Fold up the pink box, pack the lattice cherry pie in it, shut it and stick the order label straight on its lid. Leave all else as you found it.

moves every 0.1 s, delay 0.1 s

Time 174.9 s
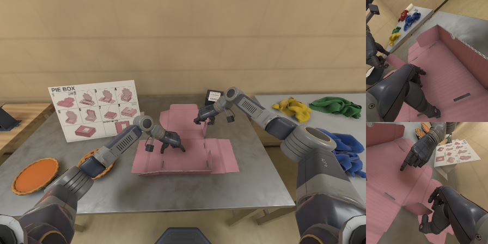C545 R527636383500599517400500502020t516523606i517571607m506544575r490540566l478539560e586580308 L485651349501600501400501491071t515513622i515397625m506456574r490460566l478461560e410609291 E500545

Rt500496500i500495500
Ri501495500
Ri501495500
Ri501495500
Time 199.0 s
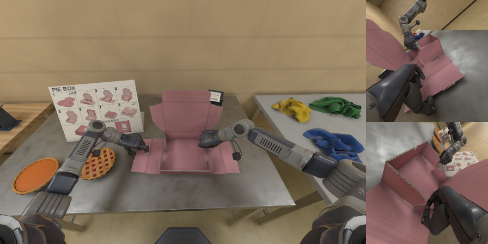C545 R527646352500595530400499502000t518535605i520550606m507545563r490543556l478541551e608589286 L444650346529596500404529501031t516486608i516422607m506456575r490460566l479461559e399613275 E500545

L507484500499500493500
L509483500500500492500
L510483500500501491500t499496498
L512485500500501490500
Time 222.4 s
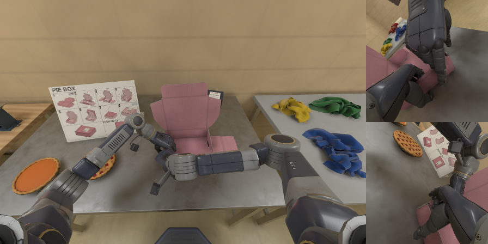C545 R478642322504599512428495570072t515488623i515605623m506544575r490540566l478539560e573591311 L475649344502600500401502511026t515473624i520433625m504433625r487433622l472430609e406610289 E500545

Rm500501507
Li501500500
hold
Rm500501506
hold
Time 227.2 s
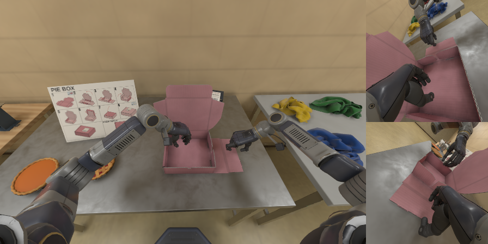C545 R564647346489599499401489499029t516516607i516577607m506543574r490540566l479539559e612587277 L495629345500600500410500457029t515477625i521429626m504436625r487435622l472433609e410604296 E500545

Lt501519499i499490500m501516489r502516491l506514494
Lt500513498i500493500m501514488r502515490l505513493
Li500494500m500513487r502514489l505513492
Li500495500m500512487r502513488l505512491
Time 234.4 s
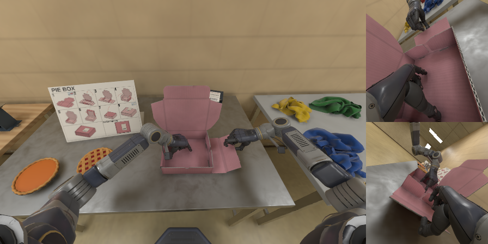C545 R556640347455589500411455499029t517517607i516577607m506543574r490540566l479539559e608596276 L495651346502600502410503457069t516517621i520399626m505466576r491467567l480466561e411614287 E500545

R485488500500500509500
R489493500500499506500
Rt499500500e499499502
Rt499499500
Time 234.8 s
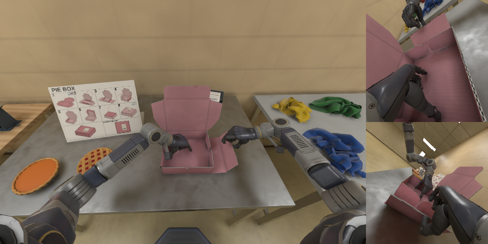C545 R551635347445583500417445499027t516518606i516577607m506543574r490540566l479539559e607599276 L495651346502600502410503457069t516517621i520399626m505466576r491467567l480466561e412614287 E500545

hold
R498499500t500499500
R500500500t500499500
R507505499500501496500
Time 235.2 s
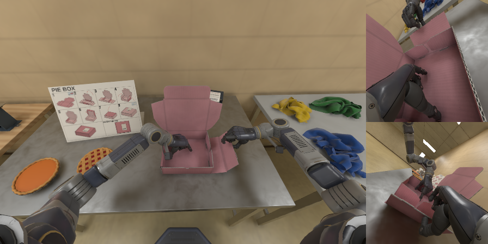C545 R550635347444583500417444499028t515517607i516577607m506543574r490540566l479539559e607598276 L495651346502600502410503457069t516517621i520399626m505466576r491467567l480466561e412614287 E500545

R515510499500501492500t500499500
R517515499500500490500
R515518499500500490500
R511521500500500491500e501495503
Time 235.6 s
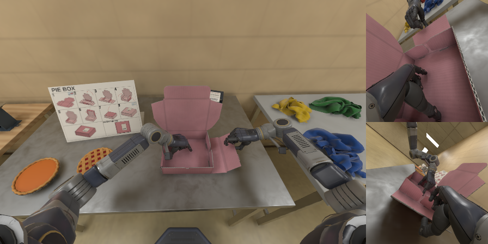C545 R557641346454589500411454500029t515516607i516577607m506543574r490540566l479539559e609597275 L495651346502600502410503457069t516517621i520399626m505466576r491467567l480466561e412614287 E500545

R506523500500500492500t501500500e500497504
R497521500500500493500
R488516500500500495500
R480507499
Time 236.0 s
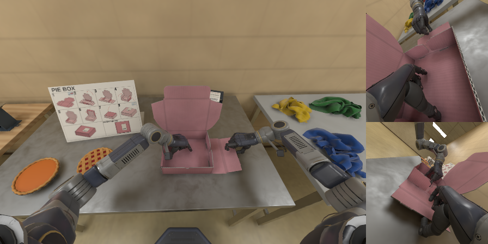C545 R559649346463593500407463500029t516516607i516577607m506543574r490540566l479539559e609596276 L495651346502600502410503457069t516517621i520399626m505466576r491467567l480466561e412614287 E500545

R476500499
R477497500
R479497500500500500500e498499504
R478495499500500498500
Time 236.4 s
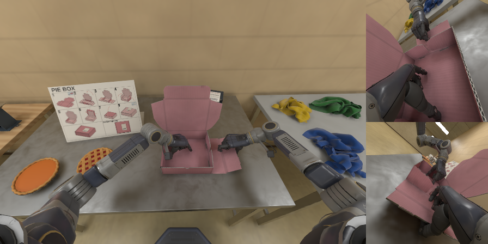C545 R550650347466594500406466500030t516516607i516577607m506543574r490540566l479539559e607598277 L495651346502600502410503457069t516517621i520399626m505466576r491467567l480466561e411614287 E500545

R477493498500499496500
R476487498500499492500 Li503487496
R476480499499499487500 Lt503494502i505482493
R478476500499500484500t499501499e504467520 Li506482493
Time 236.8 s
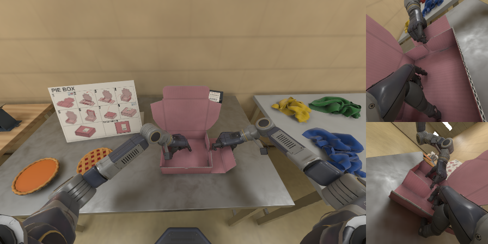C545 R543646346473596500404473500030t516515607i516577607m506543574r490540566l479539559e608595279 L495651346502600502410503457068t516515622i520400626m505466576r491467567l480466561e411614287 E500545

R477478499500500484500t499502499e500464524 Lt504494502i505490496
R474480498500500484500 Lt505493502i501505502
R471482498500500485500t499502499 Li496511505
R469485499500500488500
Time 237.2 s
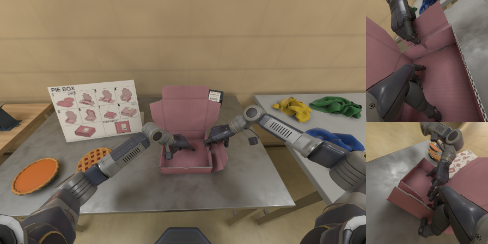C545 R534636346500600500400500500029t516516607i516577607m506543574r490540566l479539559e606577291 L495651346499600500409499457076t516517621i525385620m505466576r491467567l480466561e412613289 E500545

R473488499500500493500 Lt505494502i497506503
R498488499501500503500e502498498 Lt507495502i499504502
R526486500501500513500t500501500e519511475 Lt509496501
R541486499500500516500e523517466 Lt509496501i500502501
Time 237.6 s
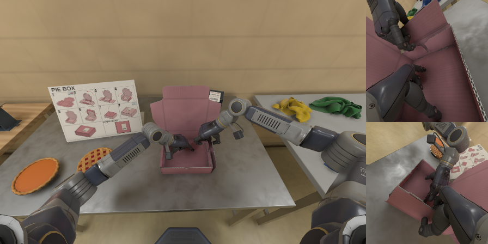C545 R530631346503600500400503500028t515517607i516577607m506543574r490540566l479539559e608575291 L495651346500600500409500458075t517517621i523388622m505466576r491467567l480466561e413613288 E500545

R544486498500500515500e519517467 Lt509496501
R544485498500500514500e514514472 Lt511496501i500502501
R545485497499500514500t501499500e510511477
R546485497499499513500e507509481
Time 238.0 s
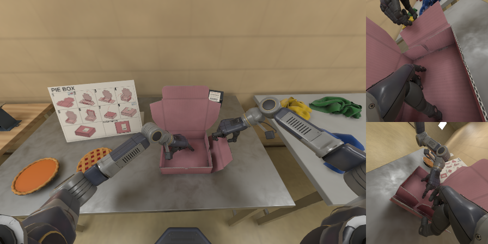C545 R548624345479598501402479500028t516517607i516577607m506544574r490540566l479539559e615581277 L495651346500600501409500458076t518517621i524387621m505466576r491467567l480466561e412613288 E500545

R543486497500499512500t500499500e504507487
R526491498500500507500
R508497499
hold
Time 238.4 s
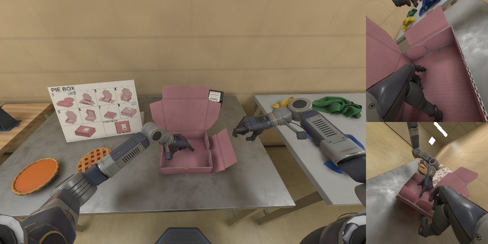C545 R562619344465594501406465499029t516516607i516577607m506543574r490540566l479539559e616583273 L495651346500600501409500458076t520518621i523387621m505466576r491467567l480466561e412613288 E500545

hold
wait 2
R499500499
hold
hold
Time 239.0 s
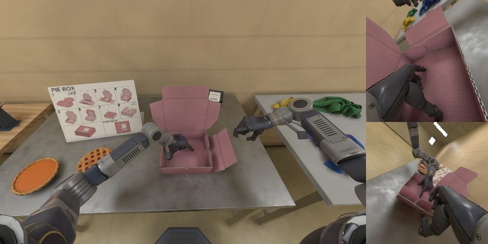C545 R562619344466594500406466500029t516516607i516577607m506543574r490540566l479539559e616583273 L495651346500600501409500458076t520517621i524387621m505466576r491467567l480466561e412613288 E500545

Rt500499501i500501502
Rt501495508i500507510m499501511r500499505l500500501
Rt503487515i501517517m499510532r499501524l501498514
Rt498478514i503522513m498538546r497526549l499510538
Rt499478508i505516506m499559537r496560548l494542546
Ri503506501m499551517r498559528l492562528
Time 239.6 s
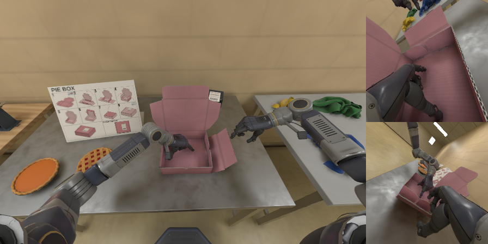C545 R562619344466594500406466500058t517503622i517596624m505555609r489542595l480537577e616583273 L495651346500600501409500458076t520517621i524387621m505466576r491467567l480466561e412613288 E500545

Rt500494500i502504500r500535507l495550505
Rt499498499m500509499r501515498l499525494
Rr500509498l500510495
R504503499t500508501i500489501m500492500r500495498l500491503
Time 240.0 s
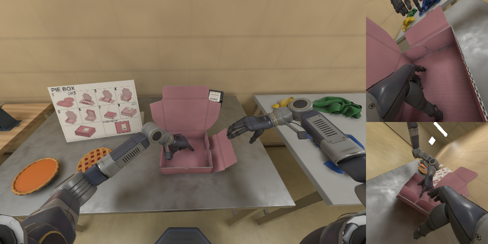C545 R562619344466594500406466500096t515488623i521605624m504605626r487601623l472598606e616583273 L495651346500600501409500458076t520517621i524387621m505466576r491467567l480466561e412613288 E500545

R513509499500499500500t500511502i500488501m500488500r500490499l500490504
R518516500500499501500t500515501i500488500m500488500r500489500l500493503
R517523500500500503500t500513500i500490499m500488499r500488500l500493502
R509529499500500505500t500510500i500489500m500488500r500487500l500491501e494514502
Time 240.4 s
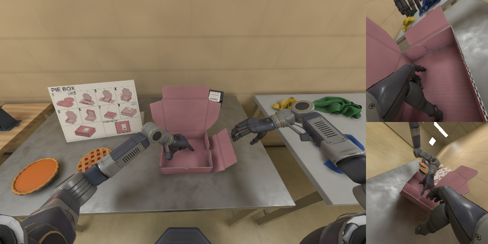C545 R567623344465594500406465499079t515499625i521592626m504595625r487594621l472592608e615585273 L495651346500600501409500458076t520517621i524387621m505466576r491467567l480466561e412613288 E500545

R497532499500500507500t500511500i500489500m500488500r500488500e491517504
R486528500500500507500t500505500i500495500m500495500r500495500l500495500
R477519499500500506500t500503500i500497500m500495500r500497500
R472505499500500505500t500503500r500498500
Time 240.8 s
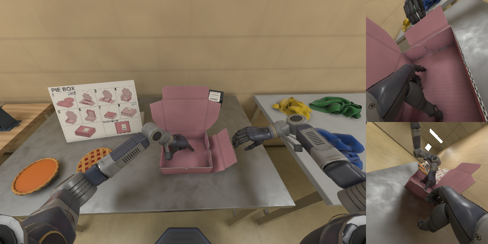C545 R567636344456590500410456499053t515512625i521580625m504581625r487581622l472582609e611593274 L495651346500600501409500458076t520518621i524387621m505466576r491467567l480466561e412614288 E500545

R470491499500500505500t500510499i500494500e496507501
R469484499500500507500t502526495i500485498m500494499e497505501
R466485499500500510500t500499500i500501500m499500500e494509501
R463489499500500512500m500502500e490514502
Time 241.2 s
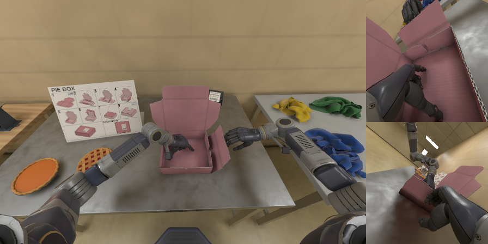C545 R554634344448585499415448499036t516524623i521572625m504577625r487579622l472581609e609597273 L495651346500600501409500458076t520517621i524387621m505466576r491467567l480466561e412614288 E500545

R462494499500500513500m500505501e487518502
R464499498500500512500e485519503
R466504499500500509500e485517503
R471506499500500503500m500499500e490509504
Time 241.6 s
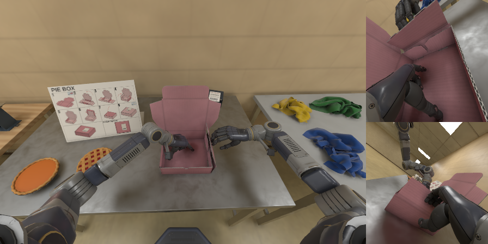C545 R535631344432573499427432499047t515515624i521577625m504579625r487579622l472581609e603606274 L495651346500600501409500458076t520517621i524387621m505466576r491467567l480466561e412614288 E500545

R477507499500500494500i501502500
R483508499501500487500
R487509499501500483500m500503501
R491510499500500481500
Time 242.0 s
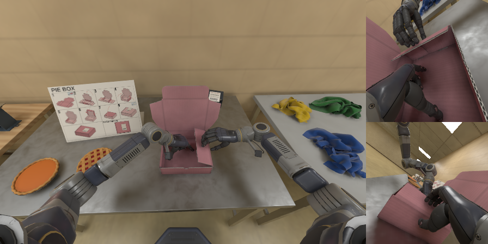C545 R527635344440580499420440499047t515515624i521579625m504576624r487579622l472581609e603604277 L495651346500600501409500458076t520518621i523387621m505466576r491467567l480466561e412614288 E500545

R494512499500500481500m500503501e507479512
R498510499500500486500i499499500m500502501
R500505499500500493500
hold
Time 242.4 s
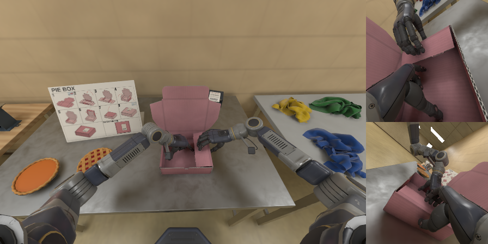C545 R526639344459591499409459499049t515515624i521579625m504580625r487579622l472581609e605598280 L495652346500600501409500458076t520517621i524387621m505466576r491467567l480466561e412614288 E500545

Rm500499500
hold
R498502500500500496500t500509500i501500500m500499500r500492500l500492500
R495505500500500488500t500512500r500488500l500488500
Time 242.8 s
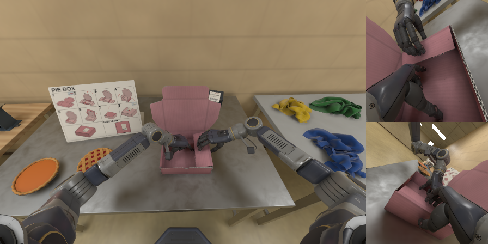C545 R526640344461592499408461499049t515515624i521579625m504580625r487578622l472581609e605597281 L495652346500600501409500458076t520517621i524387621m505466576r491467567l480466561e412614288 E500545

R495508500501500484500t500512500r500488500l500489500
R497510499501500485500t500506499i499496500m500498500r500500499l500502500e500480516
R498512499500500486500m500498499r500502500
R499511500499500486500
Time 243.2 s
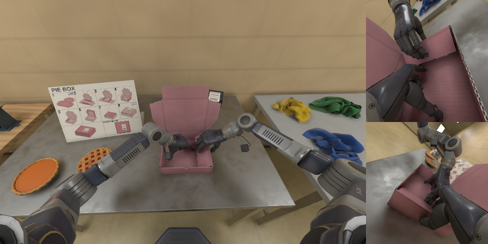C545 R525643344482598501402482498041t515521625i521577625m504578626r487572621l472573609e606590286 L495651346500600501409500458076t520517621i523387621m505466576r491467567l480466561e412613288 E500545

R500509500500500487500t501506499i500495500m500496500r500499500l501498500
R501508499500500488500m500497500r500498499
R502507499500500489500t500505499r500497499
R503506499500500489500t500505499i500496499m500498500r500499500l500498500
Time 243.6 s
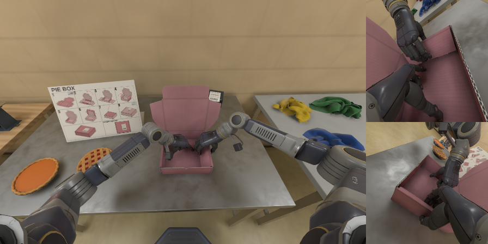C545 R526646344501600500400501498035t515524624i521574625m504575625r487572621l473573609e604583292 L495651346500600501409500458076t520517621i524387621m505466576r491467567l480466561e412613288 E500545

R503505500500500493500i500496499m500498500
R503505501t500503500m500498500l500498500e498497503
R503505501
R501503500500500501500t500502500i500497500m500499500
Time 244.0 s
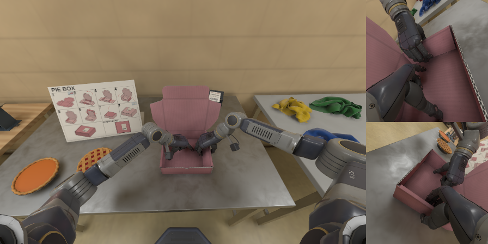C545 R528648344509600500400509498029t515529623i521572625m504573625r487572621l473571609e603579295 L495651346500600501409500458076t520517621i524387621m505466576r491467567l480466561e412613288 E500545

hold
R501501500t500503499i500496500m500498500l500499500
Rt500505499i500495500r500499500
Rt500506499m500497500l500498500
R502501500500501501500t500506499i500494499
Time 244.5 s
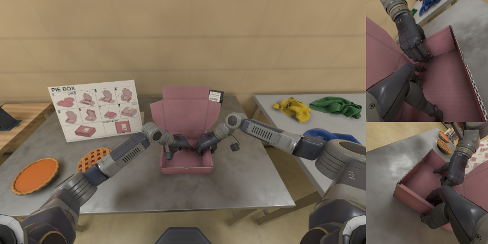C545 R528648344508600500400508498027t516529623i521571625m504572625r487571621l473569609e603580295 L495651346500600501409500458076t520517621i524387621m505466576r491467567l480466561e412613288 E500545

Rt500507498i500493498m500497499r500499500
R502501500500500501500t501508498m500496499
R503501500500500501500t501509498i500492499
R503501500500500501500t501511497i499491499m500495499r500498500
